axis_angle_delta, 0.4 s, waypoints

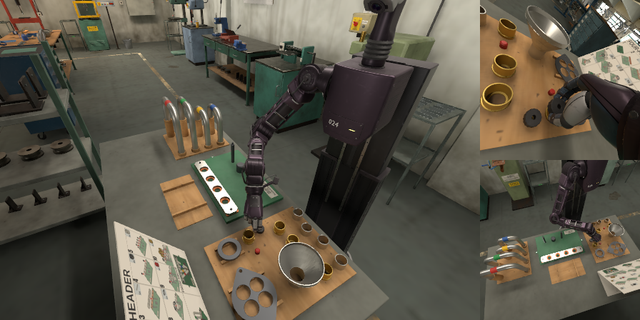R 402 -78 73, 0 1 -100, 69 73 0, 26, tips 13 19 104, 20 57 106, 5 58 105, -8 34 49, -18 33 44. Base. Camera 785 266 741, -53 -60 -60, -76 65 1

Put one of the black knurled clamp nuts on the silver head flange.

position: 0.1 -9.3 -0.2; rotation: -0.01 -0.01 -1.00 18.1; gripper: 1.1; thumb: 0.1 1.5 -0.4; index: -0.1 -0.9 -0.2; middle: 0.0 -0.6 -0.3; ring: 0.0 0.1 -0.1; little: 0.0 0.1 -0.1
base: 0.0 0.0 0.1
